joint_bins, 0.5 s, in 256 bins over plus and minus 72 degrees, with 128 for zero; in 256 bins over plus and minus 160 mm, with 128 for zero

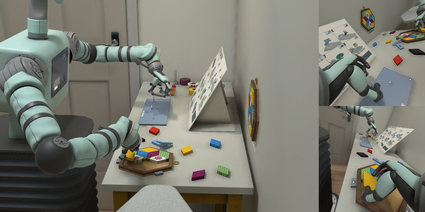R joints 42 61 -58 124 94 -46 17, 330 -76 38, -33 30 -89, 52 85 10, 20, tips 14 16 91, 14 61 92, 6 38 53. L joints 1 71 5 107 125 -75 7, 394 359 94, -20 -37 -91, -87 49 0, 31, tips 13 -9 91, 13 -69 91, 5 -37 62. Torso joints 245. Base. Camera 562 -1456 705, -9 94 -34, 100 8 -2

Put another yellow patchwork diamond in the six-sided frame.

126 130 129 126 135 129 117 52 128 126 128 127 130 129 128 127 130 128 128 128 128 128 128 128 98 128 128 128 128 128 128 128 128 128 128 128 128 128
